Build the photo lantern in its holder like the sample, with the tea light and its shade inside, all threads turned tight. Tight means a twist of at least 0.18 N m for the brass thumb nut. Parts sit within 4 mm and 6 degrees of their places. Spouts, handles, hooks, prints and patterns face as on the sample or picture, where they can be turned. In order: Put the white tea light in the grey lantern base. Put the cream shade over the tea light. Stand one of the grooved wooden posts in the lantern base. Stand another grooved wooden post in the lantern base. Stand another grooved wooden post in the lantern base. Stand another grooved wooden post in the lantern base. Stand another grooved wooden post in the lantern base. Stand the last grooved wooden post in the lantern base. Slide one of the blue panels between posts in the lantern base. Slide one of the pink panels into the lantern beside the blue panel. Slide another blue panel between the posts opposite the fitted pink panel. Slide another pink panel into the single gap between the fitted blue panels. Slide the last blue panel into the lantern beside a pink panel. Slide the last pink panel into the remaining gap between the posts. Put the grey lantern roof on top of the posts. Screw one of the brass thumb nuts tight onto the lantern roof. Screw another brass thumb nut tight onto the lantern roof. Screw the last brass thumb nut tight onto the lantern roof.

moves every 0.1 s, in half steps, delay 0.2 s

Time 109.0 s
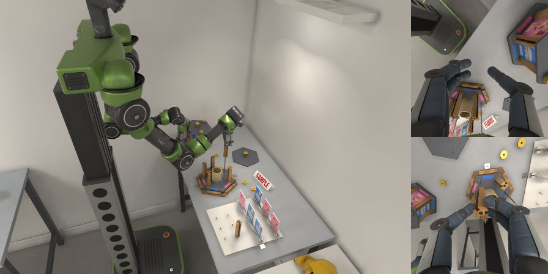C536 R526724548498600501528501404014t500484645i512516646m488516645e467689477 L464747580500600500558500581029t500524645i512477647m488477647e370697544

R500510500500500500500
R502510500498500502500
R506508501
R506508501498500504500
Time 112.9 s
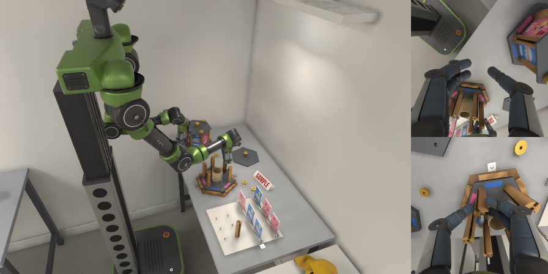C536 R526756548498600501528502404023t500480645i512519646m488521646e466690476 L464747580500600500558500581029t500524645i512477647m488477647e370697544

Rt500498500
Rt500497500i500501500
Ri500502500
R498498498t500498500
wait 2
R498496498
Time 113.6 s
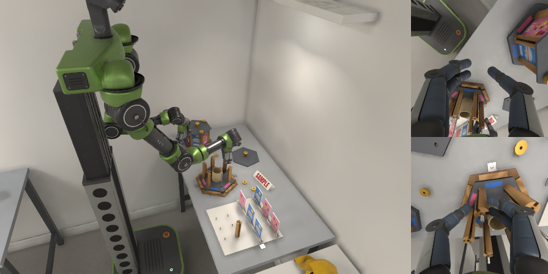C536 R526756548498600501528502404029t500476645i512522646m488522646e466690476 L464747580500600500558500581029t500524645i512477647m488477647e370697544

R498488498
R498478498
R498462498
R499448494
R499434484500504500500
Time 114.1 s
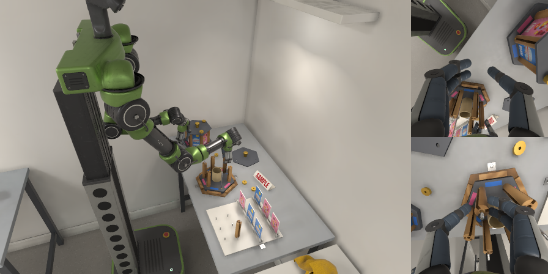C536 R526753548498600501528502404029t500476645i512522646m488522646e465691475 L464747580500600500558500581029t500524645i512477647m488477647e370697544

R501434464500508500500t500498500i500503500m500503500
R504444431500516500500
R509464399500522500500
R511484373498528500500t500499500
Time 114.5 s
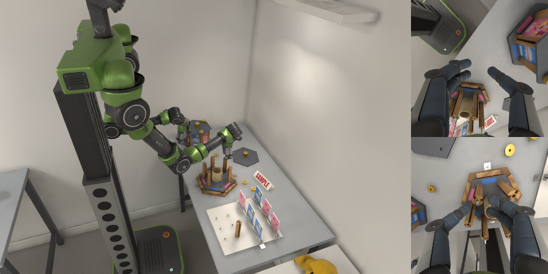C536 R527743543499600502524502403032t500475645i512524646m488524646e463693472 L464747581500600500558500581029t500524645i512477647m488477647e370697544

R512500356498530498500
R513508350498532498500
R513510346498534500500
R513510348498534500500
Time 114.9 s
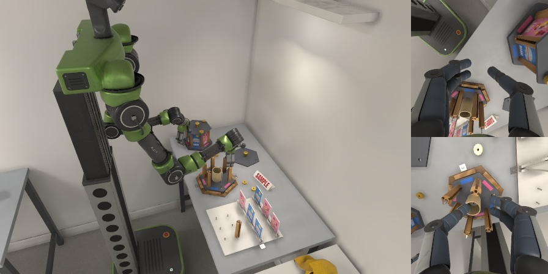C536 R529741520499600502507502400034t500474645i512525646m488525646e456698460 L464747580500600500558500581029t500524645i512477647m488477647e370697544

R513512348498534500500
R513512348498532498500
R513512348498532498500
R513510348498534498500
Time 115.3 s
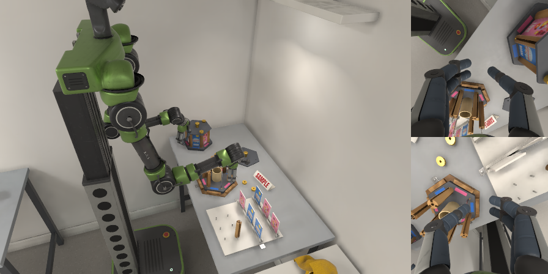C536 R532743494499600501487501401034t500474645i512525646m488525646e448701451 L464747580500600500558500581029t500524645i512477647m488477647e370697544

R513512348498534500500
R515510348498534500500
R513512350498532500500
R514514356498532498500
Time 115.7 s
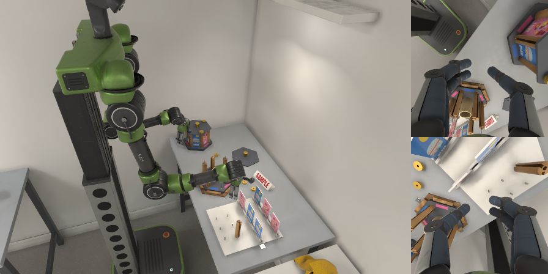C536 R534745468500600501467501405034t500474645i512525646m488525646e443702446 L464747580500600500558500581029t500524645i512477647m488477647e370697544

R511520371496528498500
R507526397496522500500
R506528429498516500500
R503524462
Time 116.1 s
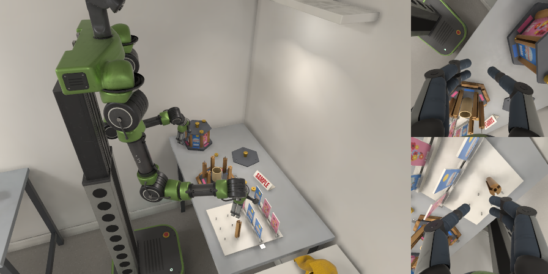C536 R536749445500600500452501412034t500474645i512525646m488525646e443702443 L464747580500600500558500581029t500524645i512477647m488477647e370697544

R501516484
hold
hold
hold
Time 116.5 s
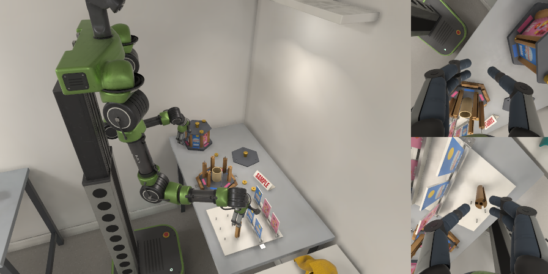C536 R537752440500600500448500414034t500474645i512525646m488525646e443702443 L464747580500600500558500581029t500524645i512477647m488477647e370697545

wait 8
R498498502
hold
hold
hold
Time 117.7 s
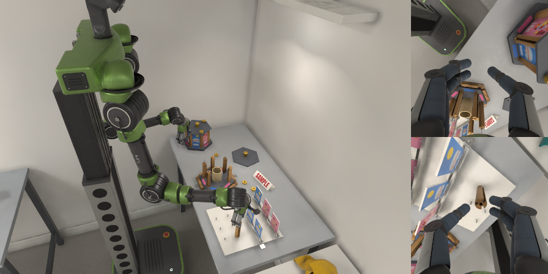C536 R537752440500600500448500414034t500474645i512525646m488525646e443702443 L464747580500600500558500581029t500524645i512477647m488477647e370697545

R496510502
R496522502
R496536502
R498540502t500504500i500497500m500497500
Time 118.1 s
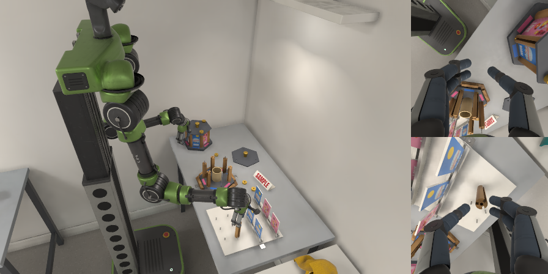C536 R537754441500600500448500414034t500474645i512525646m488525646e443702443 L464747580500600500558500581029t500524645i512477647m488477647e370697545

R498532502t500511500i500489500m500489500
R498518500t500511500
Rt500501500i500496500m500496500
R498502500t500505498i500497499m500497499
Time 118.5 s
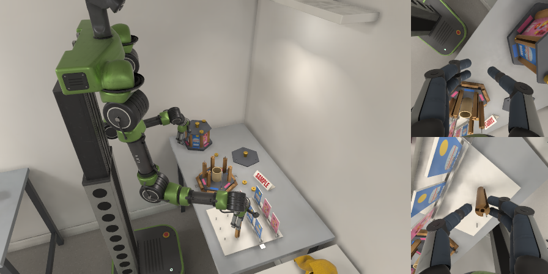C536 R537760441500600500448500414019t500482645i512518646m488518646e443702443 L464747580500600500558500581029t500524645i512477647m488477647e370697545

Rt500514493i500491496m500491496
Rt500522490i500485494m500485494
Rt500519491m500485494
Ri500486495m500484494
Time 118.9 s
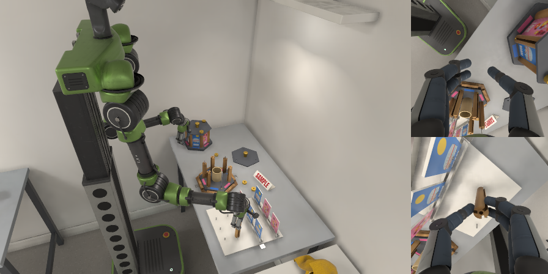C536 R537760441500600500448500414015t500485644i512516645m488517646e443702443 L464747580500600500558500581029t500524645i512477647m488477647e370697545

Rm500483494
Ri500486495
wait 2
R498490500
R496480502
R495464508
R492450521500498500500
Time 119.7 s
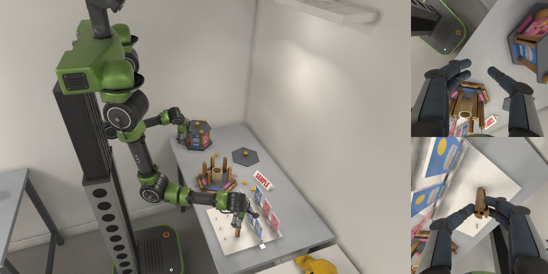C536 R537760441500600500448500414014t500485644i512516645m488517646e443702443 L464747580500600501558500581029t500524645i512477647m488477647e370697545

R486440549
R481436578500496500500
R473436605500496500500
R468436621500496500500
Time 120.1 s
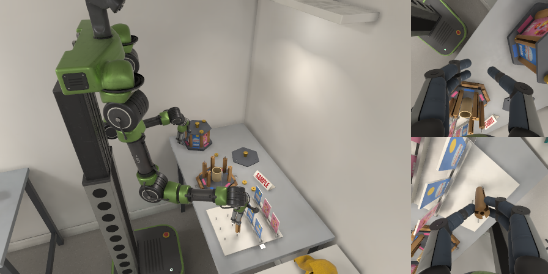C536 R536751446500600500449500414014t500485643i512516646m488517646e441702444 L464747580500600501558500581029t500524645i512477647m488477647e370697544

R467434631500496500500
R465434634502494500500
R466436635502494500500
R465436634502494500500
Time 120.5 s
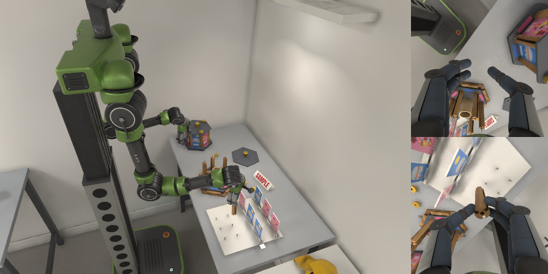C536 R531740467500600499451499413014t500485643i512516646m488517646e438703446 L464747580500600501558500581029t500524645i512477647m488477647e370697545

R467436633t500517493i500485494m500482492
R465436634502496500500
R465438632502496500500
R467444627502494500500
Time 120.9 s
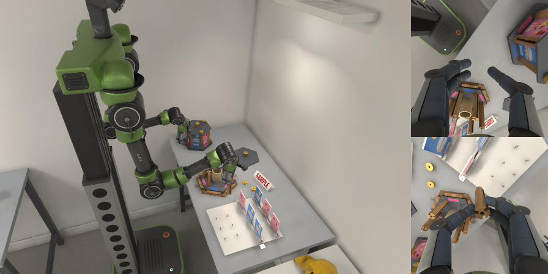C536 R526730490501600499454500411014t500485643i512516646m488517646e440702450 L464747580500600501558500581029t500524645i512477647m488477647e370697545

R471460607
R477478584500496502500
R486494551
R492502525
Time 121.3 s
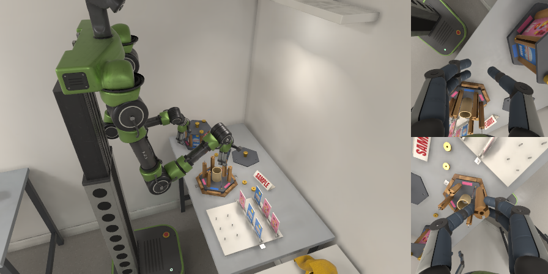C536 R521721510501600500457500410014t500485644i512516645m488517646e445701455 L464747580500600500558500581029t500524645i512477647m488477647e370697545

R497502506502500500500
hold
hold
hold
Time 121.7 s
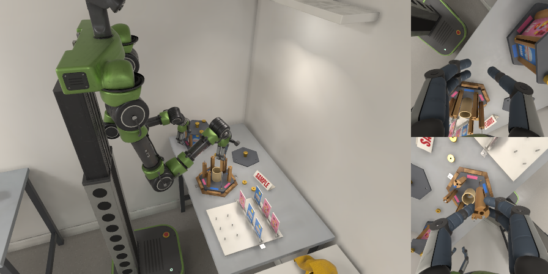C536 R520721515500600500457500410014t500485644i512516645m488517646e446701457 L464747580500600500558500581029t500524645i512477647m488477647e370697544

hold
hold
hold
R498500498
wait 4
R500502500500498502500
R502504500498496502500
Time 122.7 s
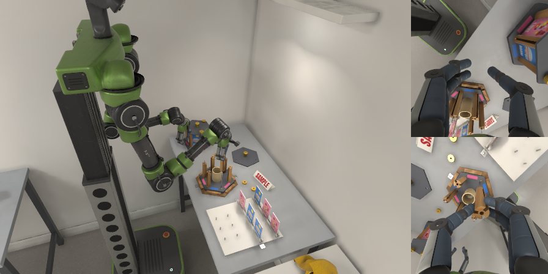C536 R520721515500600500457500410014t500485644i512516645m488517646e446701456 L464747580500600500558500581029t500524645i512477647m488477647e370697544

R502508500498496504500
R502510500498496502500
R500512500t500516493
R498512500
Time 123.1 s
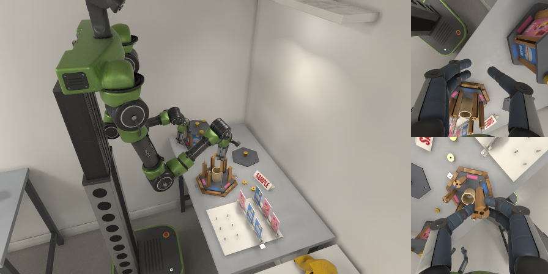C536 R520722515499600499459499409014t500485644i512516645m488517646e447701457 L464747580500600500558500581029t500524645i512477647m488477647e370697544

R496510498
R495510494502500500500
R495508492504500500500
R495508490506500497500
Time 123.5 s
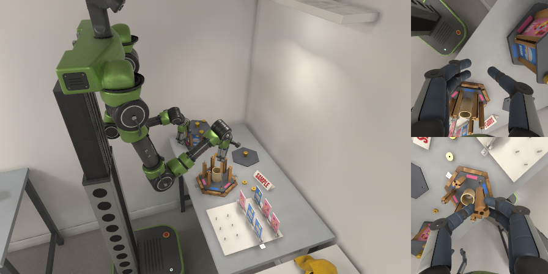C536 R520725516498600499460498408014t500485644i512516645m488517646e446701457 L464747580500600500558500581029t500524645i512477647m488477647e370697544

R495508492
R495510492
R498510496502500500500
R498510498
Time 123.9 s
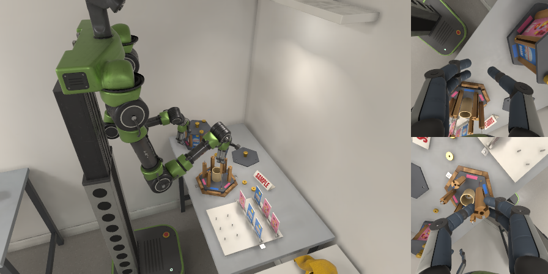C536 R520726514499600501460501408014t500485644i512516645m488517646e444701455 L464747580500600500558500581029t500524645i512477647m488477647e370697544

R498506500500500500500
hold
hold
hold
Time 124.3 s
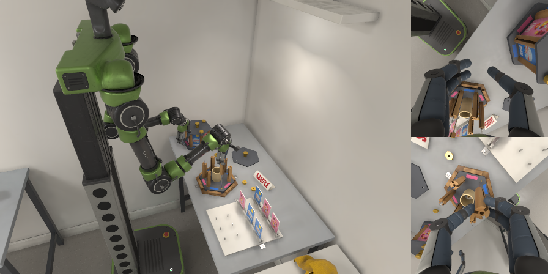C536 R520728514499600502460502408014t500485644i512516645m488517646e444701454 L464747580500600500558500581029t500524645i512477647m488477647e370697544

R500508500498500500500
R500520502496500502500
R502540504494500503500
R501556506
